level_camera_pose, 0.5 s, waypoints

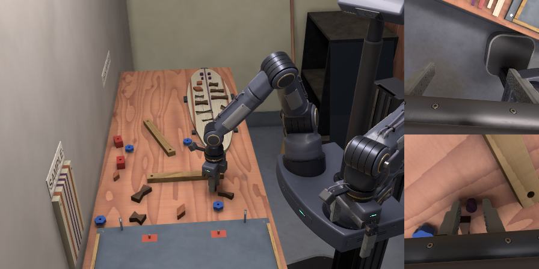R 23 1056 1283, 0 100 0, 42 0 91, 33. L 327 771 755, 0 100 0, -32 0 95, 110. Base. Camera 1080, -1 54 84, 100 2 0
R506764571500600500542500591033 L582693439500600500468500595110 B500500500

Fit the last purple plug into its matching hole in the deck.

R506764571500600500542500591007
